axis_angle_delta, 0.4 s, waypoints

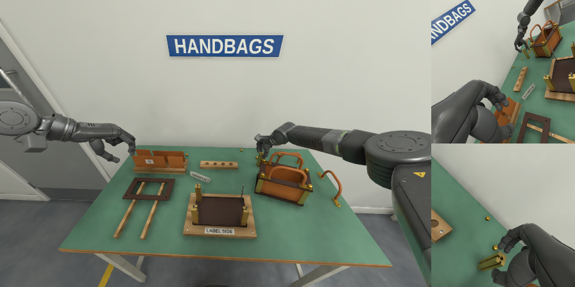R 681 -215 899, -1 0 -100, 98 18 -1, 36, tips 15 21 124, 23 72 125, 6 73 125, -9 40 66, -21 39 60. L 422 313 1101, 12 -13 -98, -70 69 -17, 30, tips 15 -24 124, 24 -70 125, 6 -69 125, -10 -40 66, -21 -39 59. Base. Camera 96 5 1408, 79 4 -61, 4 -100 0

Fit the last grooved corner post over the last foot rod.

right position: 0.0 0.1 -1.4; rotation: 0.10 -0.98 0.19 0.1; gripper: 3.6; thumb: 0.0 0.0 0.0; index: 0.0 0.0 0.0; middle: 0.0 0.0 0.0; ring: 0.0 0.0 0.0; little: 0.0 0.0 0.0
left position: 0.0 0.0 0.0; gripper: 3.0; thumb: 0.0 0.0 0.0; index: 0.0 0.0 0.0; middle: 0.0 0.0 0.0; ring: 0.0 0.0 0.0; little: -0.1 0.0 -0.1
base: 0.0 0.0 0.0
